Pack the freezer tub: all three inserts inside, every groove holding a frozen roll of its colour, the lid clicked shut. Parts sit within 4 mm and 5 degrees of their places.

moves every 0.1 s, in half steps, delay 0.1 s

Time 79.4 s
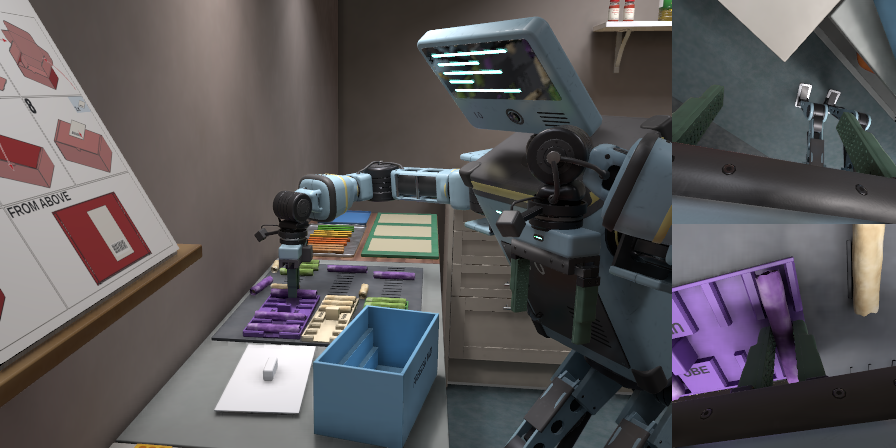C512 R475622627500600499514501599019e531561680 L569573448500600500463500593110e635546421

hold
hold
R500500500500500500506
hold
hold
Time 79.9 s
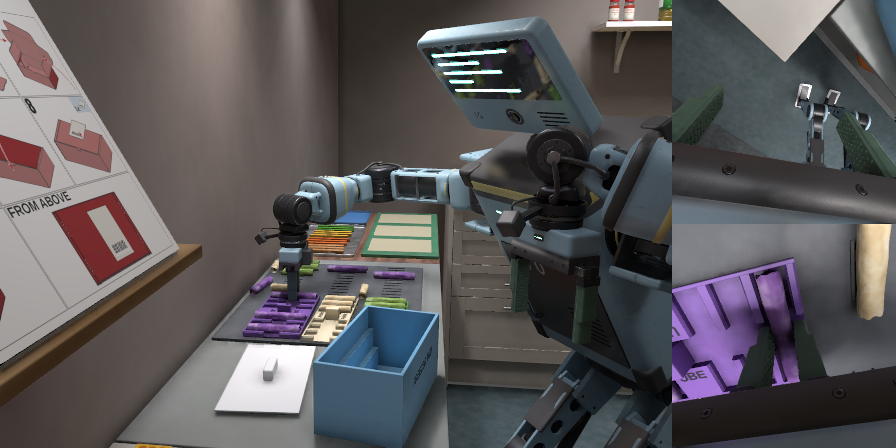C512 R475623627500600499514501599025e531561680 L569573448500600500463500593110e635546421

hold
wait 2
R500480500
R500460502
R500450516
R500452537
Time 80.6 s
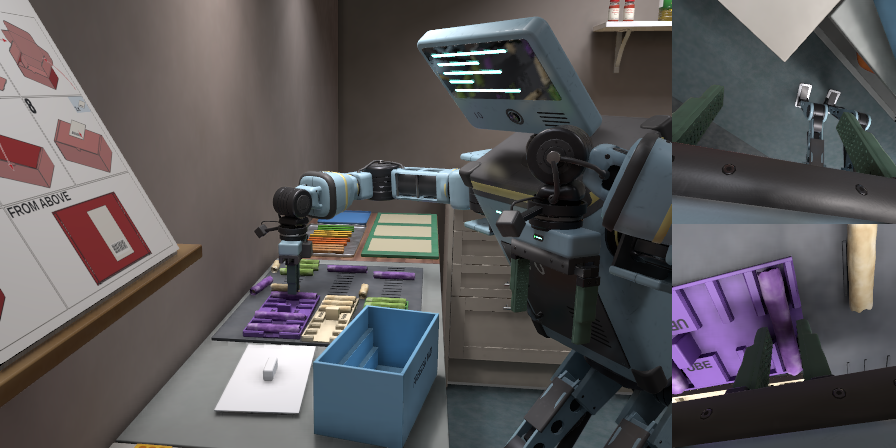C512 R475618627500600499514501599025e531560681 L569573448500600500463500593110e635546421

R501470574500496500500
R503490610
R504500630500496498500
R505500639500494498500
R504500641500494500500
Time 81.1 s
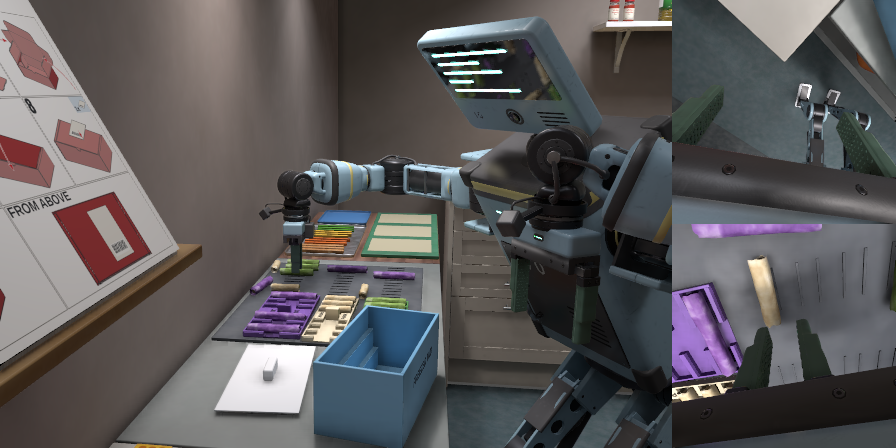C512 R475613653500600499510501599025e542558690 L569573448500600500463500593110e635546421

R505500639500494500500
R504500634500494500500
R501500626502494500500
R502502595
R502504560
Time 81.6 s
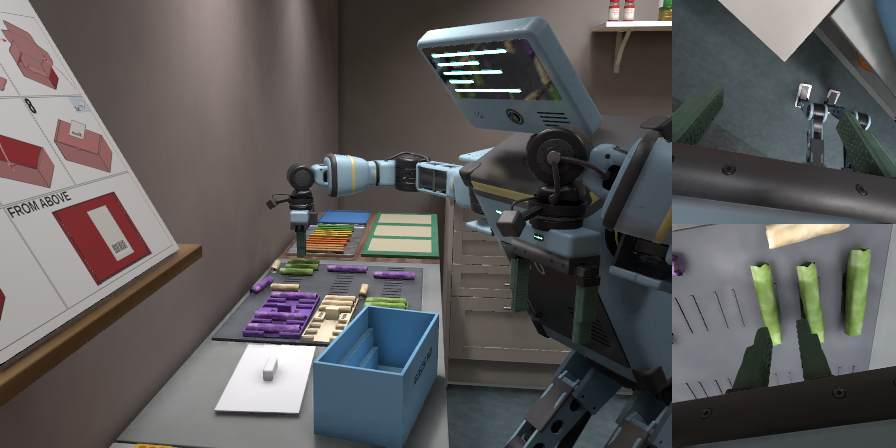C512 R476613689500600499505501600025e553557696 L569573448500600500463500593110e635546421

R502502527
hold
R498500500500498500500
hold
hold
